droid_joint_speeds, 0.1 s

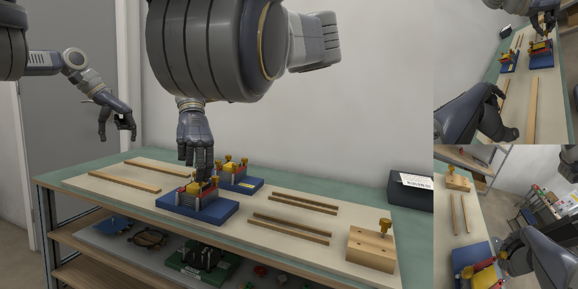R joints 1 96 -104 78 119 -107 -146, 361 -30 117, 0 2 -100, -74 -67 -1, 12, tips 16 34 125, 24 62 125, 6 59 125, -10 43 56, -22 42 51. L joints 84 85 -87 102 106 -62 -36, 435 299 144, 0 -1 -100, -64 77 0, 46, tips 15 -5 125, 15 -88 126, 7 -43 74, -10 -40 66, -22 -39 60. Torso joints 560. Base. Camera -157 -336 329, 86 45 -23, 47 -88 4

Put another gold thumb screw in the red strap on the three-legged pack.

[0.00, -0.04, -0.02, -0.01, -0.03, 0.03, -0.01, 1.00, 0.000, 0.000, 0.000, 0.000, 0.000, 0.000, 0.000, 0.000, 0.000, 0.000, 0.000, 0.000, 0.000, 0.000, 0.000, 0.00, 0.00, 0.00, 0.00, 0.00, 0.00, 0.00, 0.53, 0.000, 0.000, 0.000, 0.000, 0.000, 0.000, 0.000, 0.000, 0.000, 0.000, 0.000, 0.000, 0.000, 0.000, 0.000, 0.000, 0.000, 0.000, 0.00]
